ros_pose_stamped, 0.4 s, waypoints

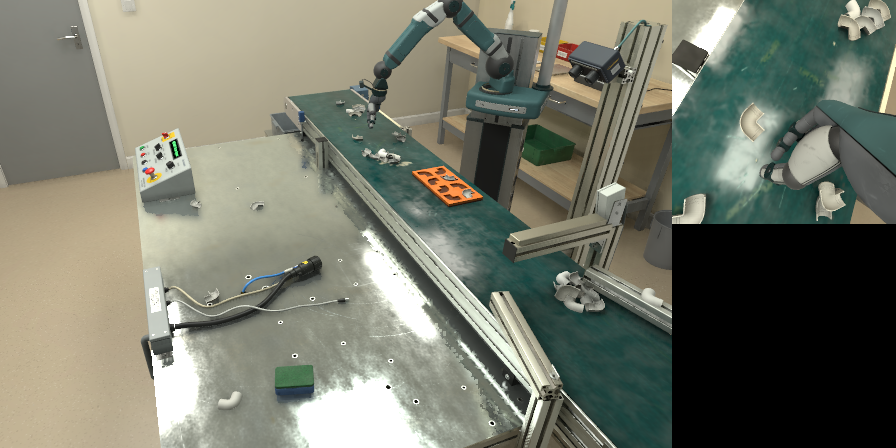R 397 -426 961, 56 24 -79, -63 -48 -60, 4, tips 20 24 125, 20 45 120, 5 40 64. Base. Camera 2286 436 1774, -74 -41 -53, -48 88 0
pose: {position: {x: 0.3966, y: -0.4262, z: 0.9613}, orientation: {x: -0.837, y: 0.440, z: -0.204, w: 0.252}}
gripper: {position: 0.0039}
thumb: {thumb_x: 0.0197, thumb_y: 0.0235, thumb_z: 0.1252}
index: {index_x: 0.0201, index_y: 0.0448, index_z: 0.1197}
middle: {middle_x: 0.0053, middle_y: 0.0402, middle_z: 0.0641}
base: {forward: 0.0000, left: 0.0000, turn_left: 0.000}

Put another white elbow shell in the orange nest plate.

pose: {position: {x: 0.3842, y: -0.4494, z: 0.9615}, orientation: {x: -0.826, y: 0.462, z: -0.211, w: 0.247}}
gripper: {position: 0.0042}
thumb: {thumb_x: 0.0196, thumb_y: 0.0236, thumb_z: 0.1252}
index: {index_x: 0.0201, index_y: 0.0447, index_z: 0.1197}
middle: {middle_x: 0.0054, middle_y: 0.0402, middle_z: 0.0640}
